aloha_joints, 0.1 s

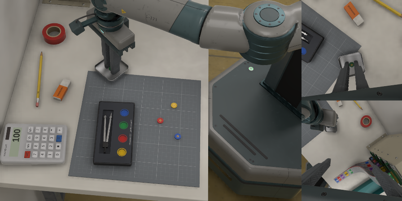R joints 116 66 -98 119 -73 99 -127, 483 -377 1028, 0 0 -100, 0 -100 0, 128. L joints 85 -19 -93 49 87 -86 69, 619 -236 818, 0 0 -100, 0 -100 0, 15. Torso joints 630. Camera 1040 342 1750, -39 -39 -84, -76 65 5
[1.479, -0.338, -1.626, 0.855, 1.518, -1.492, 1.198, 0.12, 2.027, 1.157, -1.718, 2.069, -1.282, 1.721, -2.221, 1.00, 0.630]

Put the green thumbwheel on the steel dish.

[1.478, -0.340, -1.626, 0.848, 1.519, -1.493, 1.193, 0.20, 2.027, 1.157, -1.718, 2.069, -1.282, 1.721, -2.221, 1.00, 0.630]
